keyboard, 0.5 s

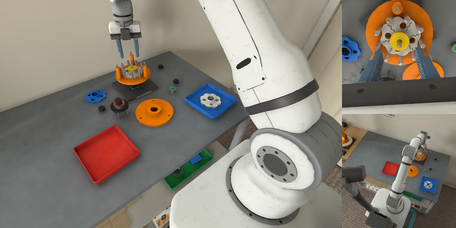R -167 377 705, 0 100 0, 99 0 16, 51. Base. Camera 541, 0 72 70, 100 0 0

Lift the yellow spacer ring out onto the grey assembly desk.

> d1 f43 w1
